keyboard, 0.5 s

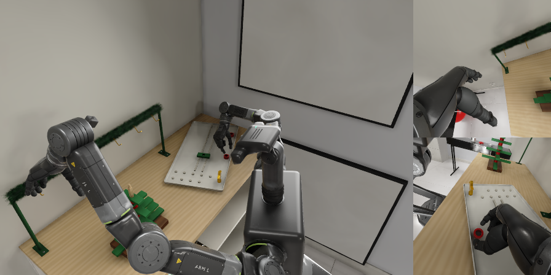R 96 973 1257, 30 91 -29, -69 0 -72, 22, tips 15 21 124, 15 73 126, 6 43 74, -10 40 66, -22 39 59. L -396 552 550, 0 100 0, 98 0 -21, 96, tips 15 12 123, 21 -106 124, 4 -106 125, -13 -107 122, -28 -104 102. Base. Camera 1031, -1 58 82, 100 2 0

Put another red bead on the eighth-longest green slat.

R> a7 f29 s9 x1
